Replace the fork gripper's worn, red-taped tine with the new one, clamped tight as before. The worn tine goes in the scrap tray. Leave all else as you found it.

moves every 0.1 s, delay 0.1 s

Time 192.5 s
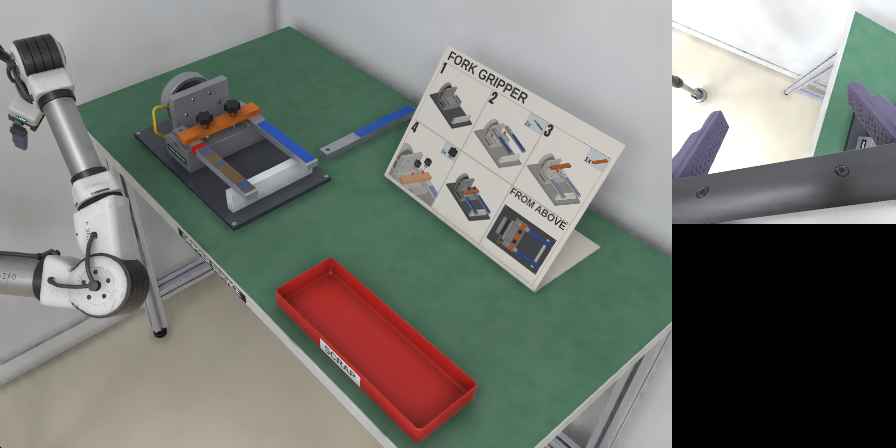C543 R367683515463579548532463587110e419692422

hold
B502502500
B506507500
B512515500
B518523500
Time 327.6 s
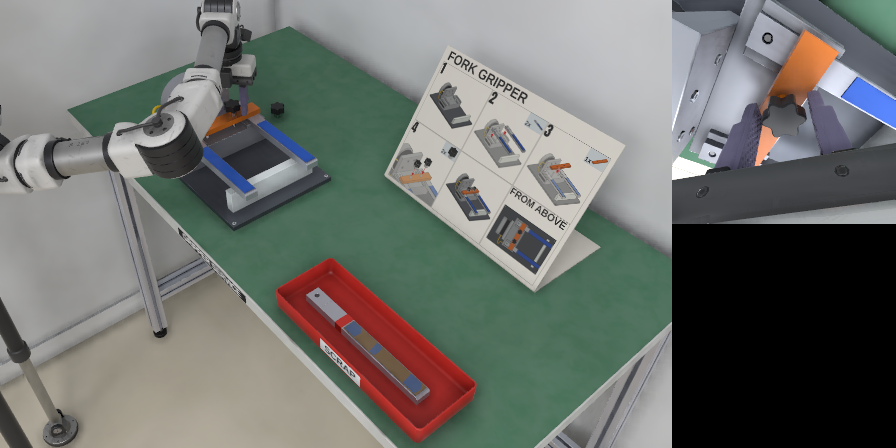C543 R446717571501600499600499506043e434675483

R500500500500444500500e498492499
R500499500500444500500
R500499500500445500500
R500500501500454500500
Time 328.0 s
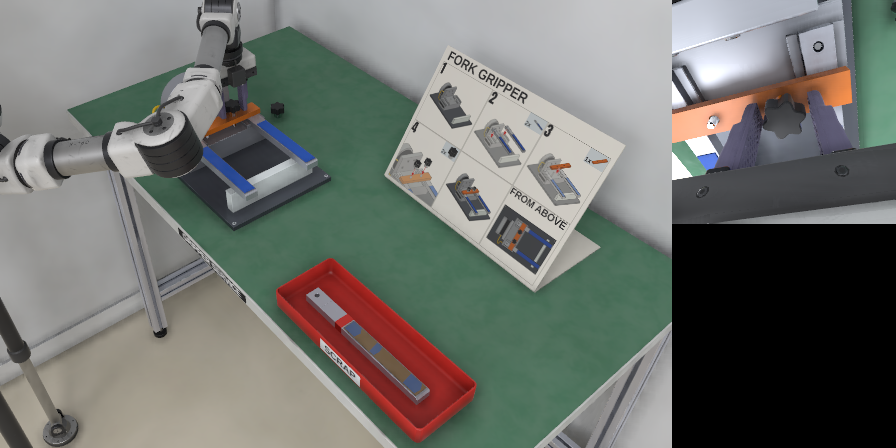C543 R446717571500600499566501575043e433674483

R500501500500467500500
R500500500500480500500
R500500500500488500500
R500500500500494500500
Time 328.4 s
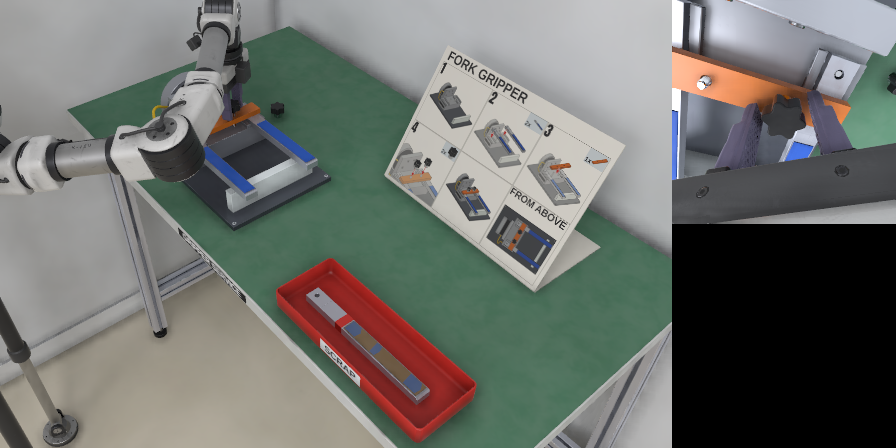C543 R446717571501600499529501596043e434676483

hold
hold
R500500500500500500460
R500500500500500500460
R500500500500500500460
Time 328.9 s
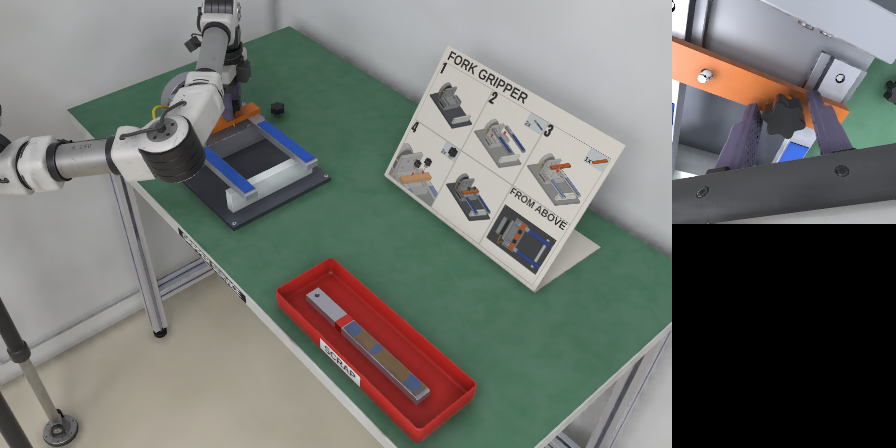C543 R446717571501600499525501597043e434676483

hold
R500500500500500500490
R500500500500500500490
R500500500500501500490
R500500500500517500500
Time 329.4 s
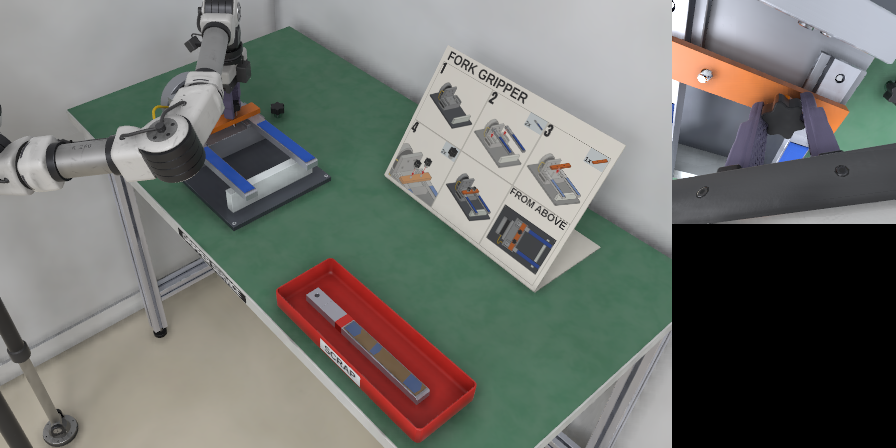C543 R446717571501600499525501597031e434676483

R500500500500537500500
R500500500500549500500
R500500500500552500500
R500500500500553500500
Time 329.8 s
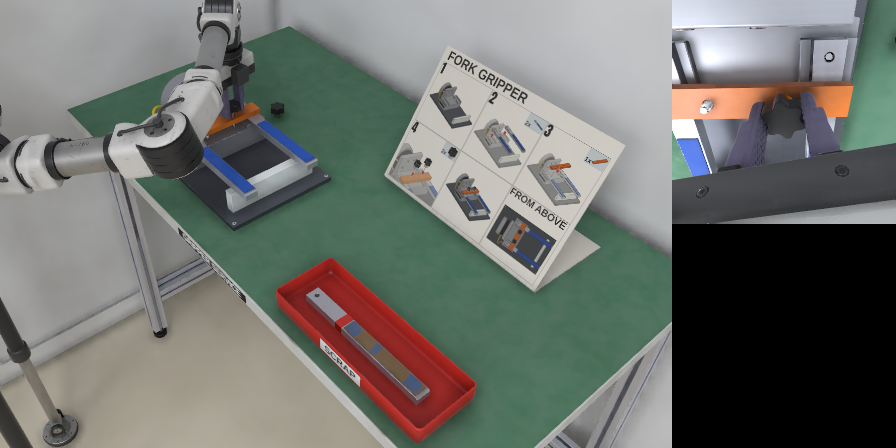C543 R446717571500600499570500572031e433674483

R500500500500553500500
R500500500500553500500
R500500500500553500500
R500500500500553500500
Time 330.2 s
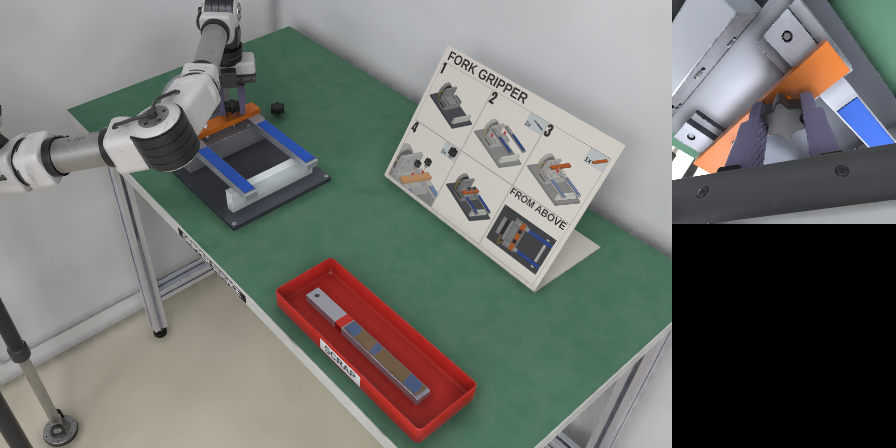C543 R446717571500600499600500496031e432668482

R500500500500553500500
R500500500500553500500
R500500500500553500500e497490501
R500500500500553500500
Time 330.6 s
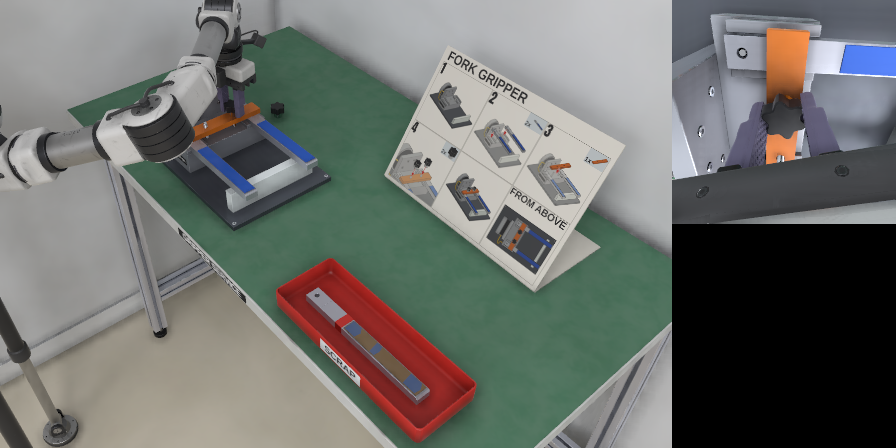C543 R446717571500600500570500429031e430663482

R500500500500553500500
R500500500499553500500e500500501
R500500500499552500500
R500500500500543500500e500499501
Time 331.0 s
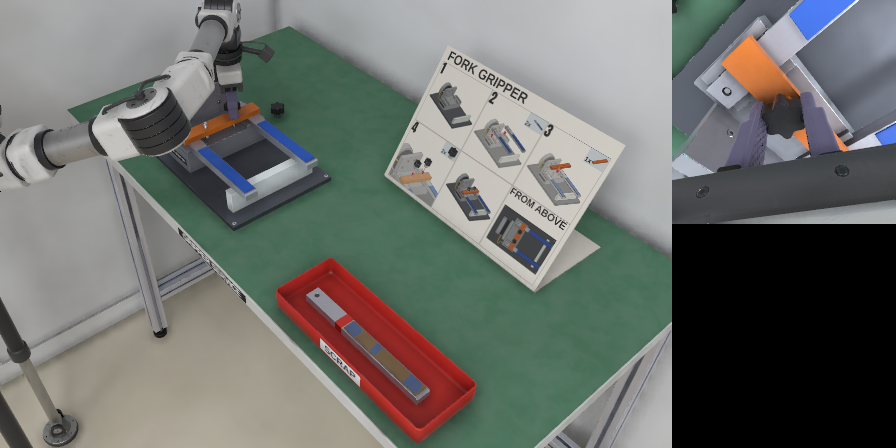C543 R446717571500600500504500400031e430662482

R500500500499531500500
R500500500499522500500
R500500500500520500500e503508501
R500500500500520500500
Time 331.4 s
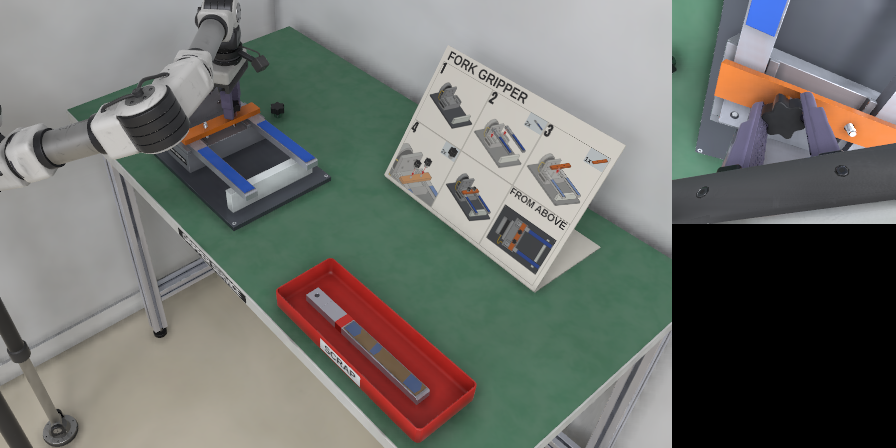C543 R446717571501600500467500406031e430661482

R500500500499520500500e502505501
R500500500500520500500
R500500500500520500500
R500500500499520500500
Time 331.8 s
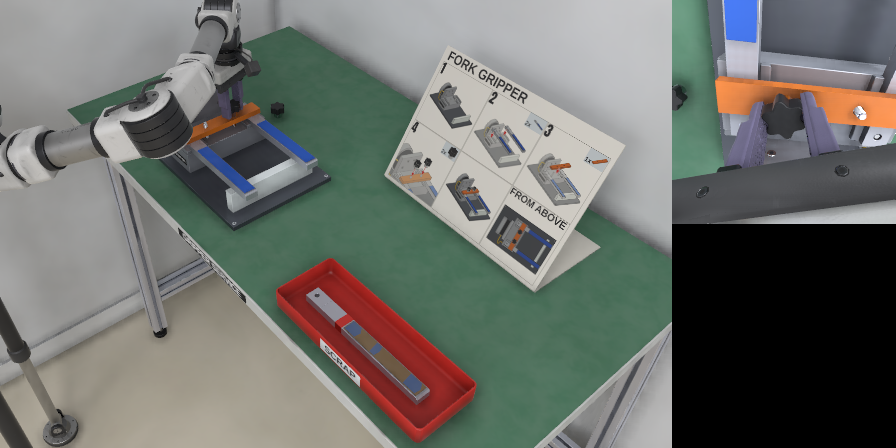C543 R446717571501600500442500419031e430662482

R500500500500520500500
R500500500500516500500
R500500500500511500500
R500500500500500500500
